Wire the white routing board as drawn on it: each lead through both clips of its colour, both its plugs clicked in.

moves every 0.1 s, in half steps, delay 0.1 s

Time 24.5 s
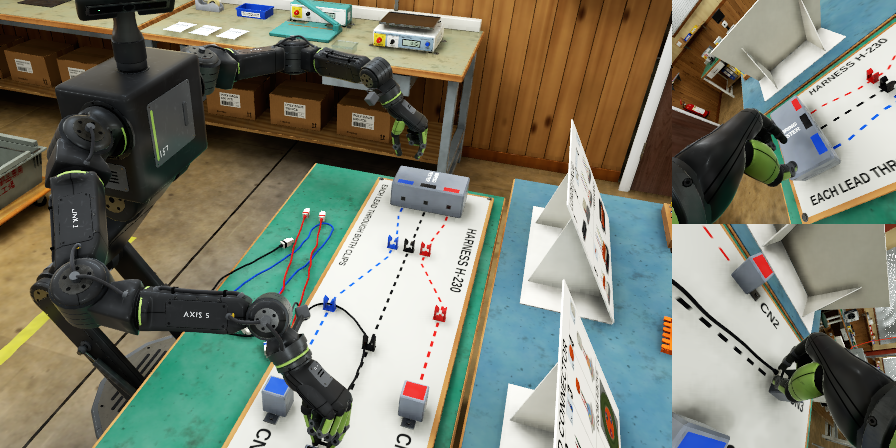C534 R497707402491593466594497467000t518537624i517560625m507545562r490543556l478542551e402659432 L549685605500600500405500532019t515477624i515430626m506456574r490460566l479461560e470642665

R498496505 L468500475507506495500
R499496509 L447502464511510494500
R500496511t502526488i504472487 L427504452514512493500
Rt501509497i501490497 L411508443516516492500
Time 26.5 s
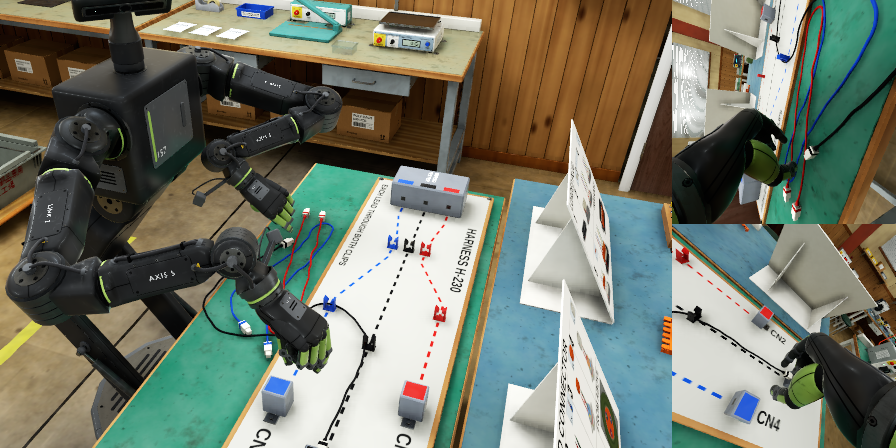C534 R488684424500600498595499468019t515523625i515571625m506544574r490541565l478539559e390651427 L470706549539585537431500573019t515477624i515430626m506456574r490460566l479461560e492653598

R496498508504500501500
hold
hold
hold
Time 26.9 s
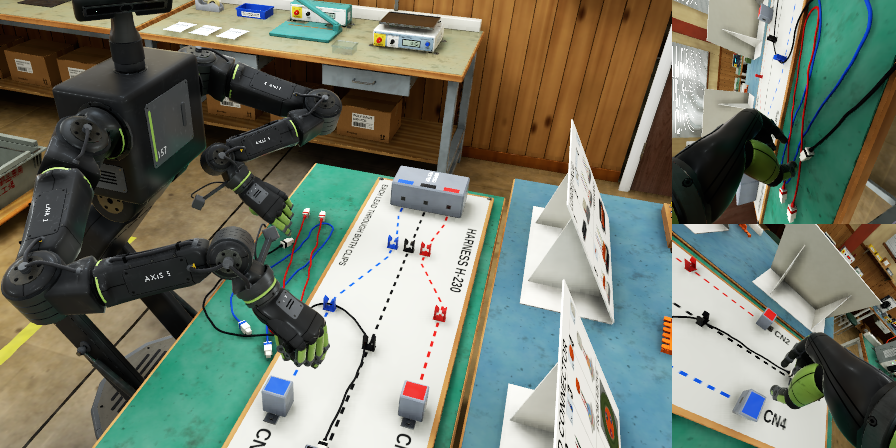C534 R488684425500600500595500468019t515523625i515571625m506544574r490540566l478539559e390651427 L469707548538585537431500573019t515477624i515430626m506456574r490460566l479461560e492653597

hold
hold
L499500504
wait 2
L499498503
hold
L499500503t500496500i500504500
L499512503t501495499i501505499m500500499r500500499l500500499e502492493
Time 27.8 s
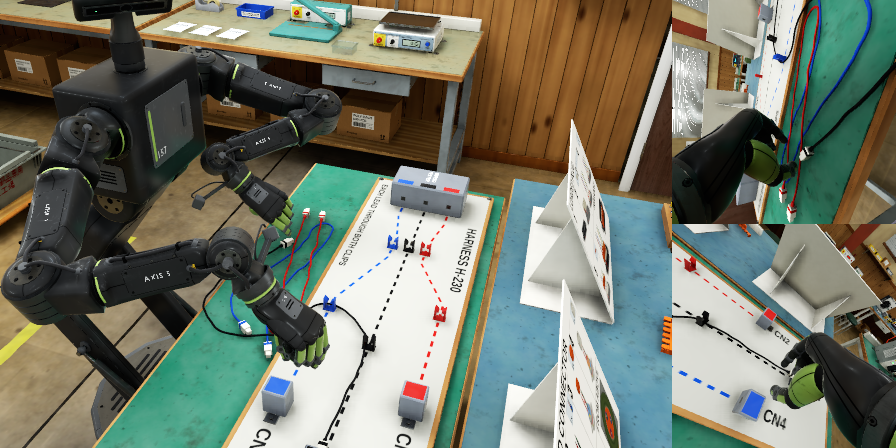C534 R488684425500600500595500468019t515523625i515571625m506544574r490540566l478539559e390651427 L469707549538585536431500573019t515477624i515430626m506456574r490460566l479461560e492653598

L499524504t500497500i500503500m499500500l501500500e502486489
L499532504499502498500t500496499i500506499m500500499l500500499e499498492
L498534505t500498501i500503501m500500501l500500501e497512499
L498532505t500498500i500504500e499514503
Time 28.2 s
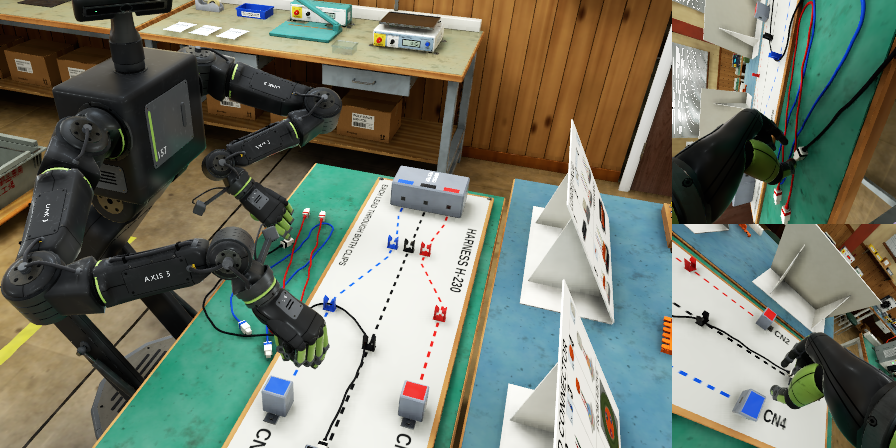C534 R488684425500600500595500468019t515523625i515571625m506544574r490540566l478539559e390651427 L470712549539585536432500573012t515472624i515435625m506456574r490460566l479461559e492652596

L498526505t500498501i500504500m500500501r500500501e496514499
L498514505t500496500i500506500e498508501
hold
L501498502t500495500i501505500l500500499
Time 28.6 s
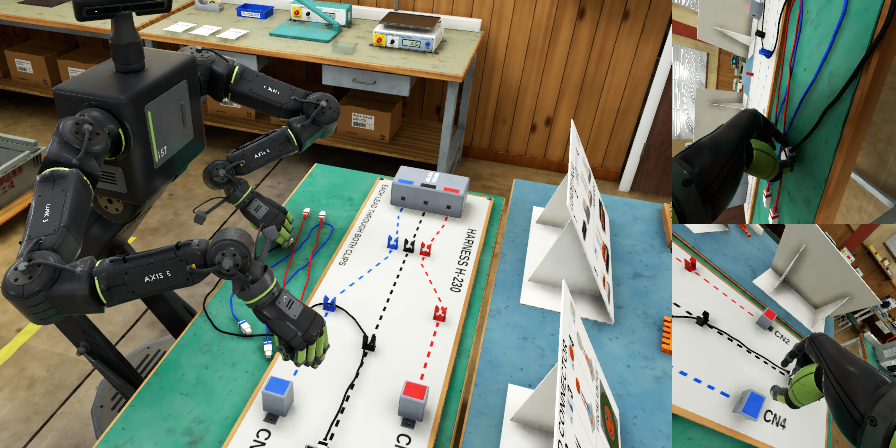C534 R488684425500600500595500468019t515523625i515571625m506544574r490540566l478539559e390651427 L469718550539585536432500573006t515469624i516440626m506457575r490460566l478461560e491655596

L501496502t500496499i501505498m500500499r500500499
L501482502t501489496i502511495m500500497r500500497l501500497
L500466500t502482494i503517493
L509452495500498500500t502482493i503517493m500500497r500500497l501499497
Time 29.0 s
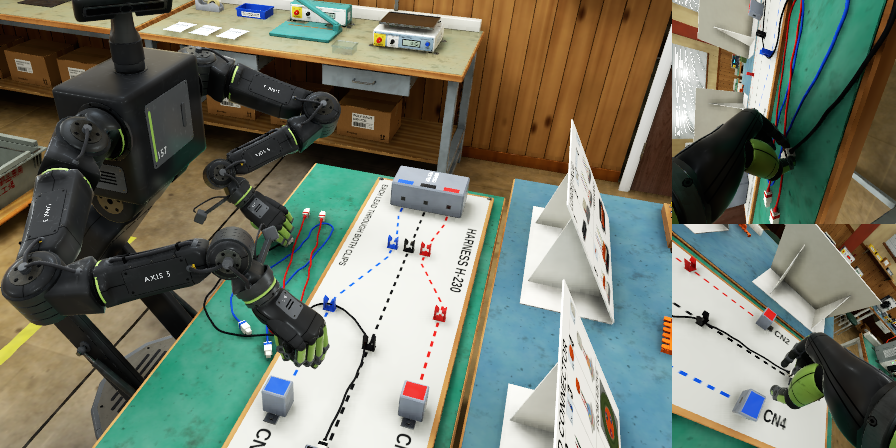C534 R488684425500600500595500468019t515523625i515571625m506544574r490540566l478539559e390651427 L470716550539585536432500573004t515468624i516443625m506456573r490460565l478461559e491654597

L522444484500496500500t502482494m500500497r500500497e512444491
L542440468500492500500m500500497r500500497l501500498e511424483
L559438451499490498500m500500497r500500497l500500498e509432490
L571444443499490498500m500500497r500500497l500500498e504450494
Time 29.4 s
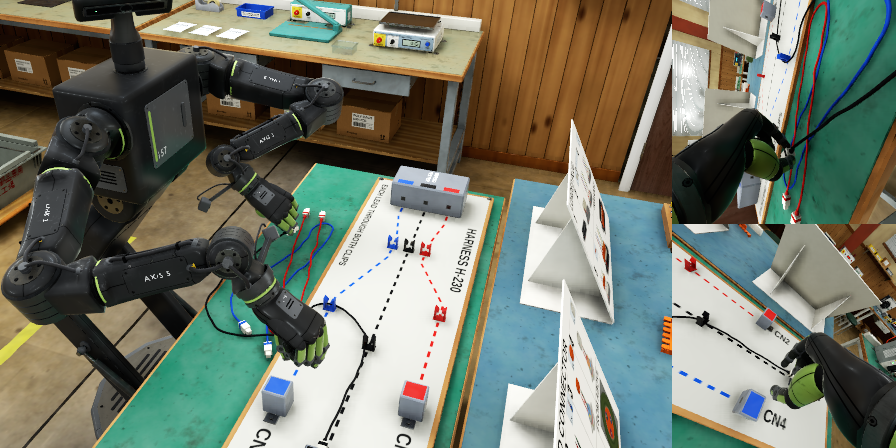C534 R488684425500600500595500468019t515523625i515571625m506544574r490540566l478539559e390651427 L475705546538585537429500571003t515467624i517443625m506456569r490460561l479460556e493643595

L576450441499490498500e501462491
L578452438497488497500m500500497r500499498l500499498e498470482
L580454437497488497500e498474475
L580454437499490496500m500500497r500499498l500499498e493472469
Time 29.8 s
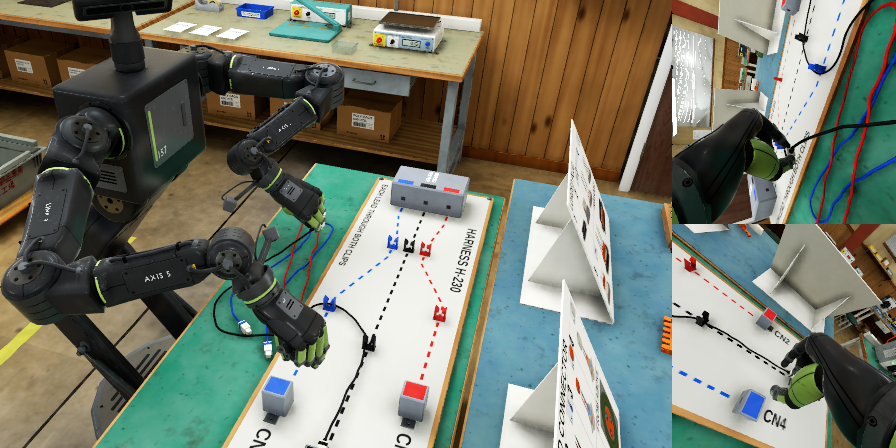C534 R488684425499600500595500468019t515523625i515571625m506544574r490540566l478539559e390651427 L492694532536584540424502564003t515467624i517443625m506456566r490460559l479460553e494634592

L580454437499490496500
L578454438495490491500
L578456438493490488500m500499499r499499499l500499499
L580456437492490484500
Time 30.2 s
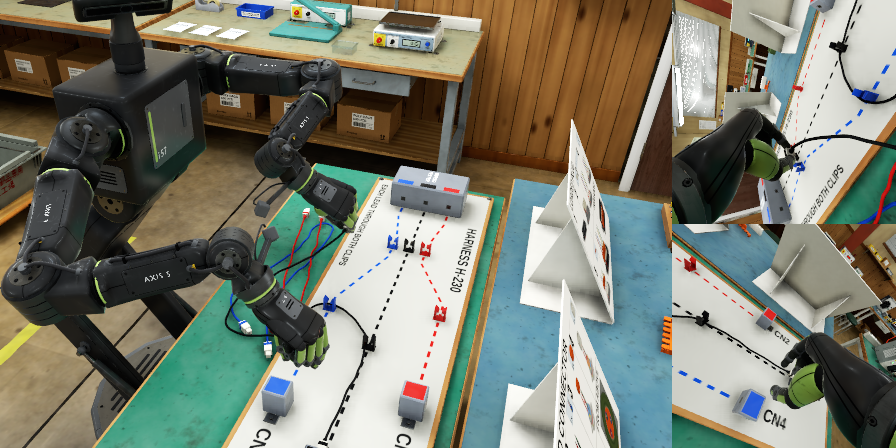C534 R488684425500600500595500468019t515523625i515571625m506544574r490540566l478539559e390651427 L512683516536584542418507557003t515467624i517443625m506456563r490459557l478459551e491629582

L578456438492490484500e479510448
L581460441491488482500r500498500e475530443
L584472455492488484500e473526444
L575506501496486495500
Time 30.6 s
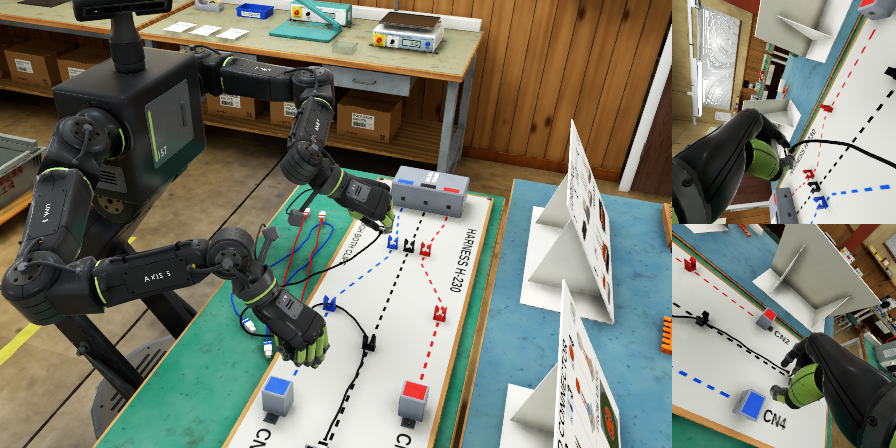C534 R488684425500600500595500468019t515523625i515571625m506544574r490540566l478539559e390651427 L528674503541582541415517550003t515467624i517443625m506455563r490458556l478458551e487631573

L561538546501484508500
L547558577503486514500
L531564587504490516500
L522566590504490518500
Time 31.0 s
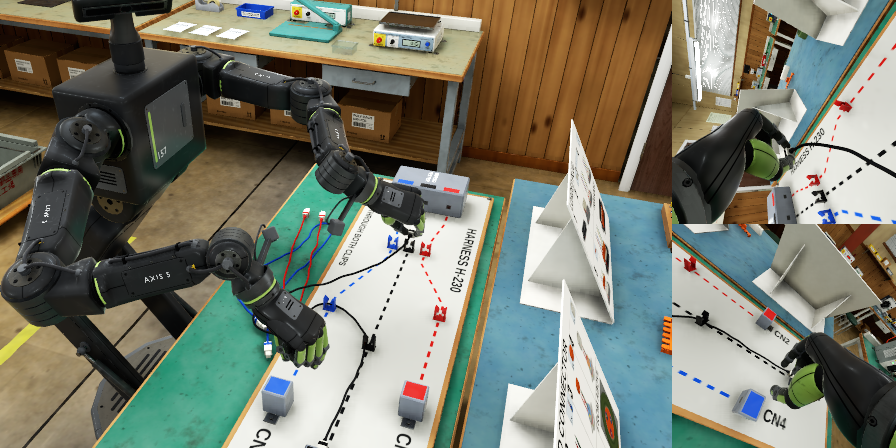C534 R488684425500600500595500468019t515523625i515571625m506544574r490540566l478539559e390651427 L542681510533583545409514540003t515467624i517443625m506455563r490457556l478458551e487636573

L519564589504490518500e518524551
L520558591503492514500
L518548591
L514540591501498502500
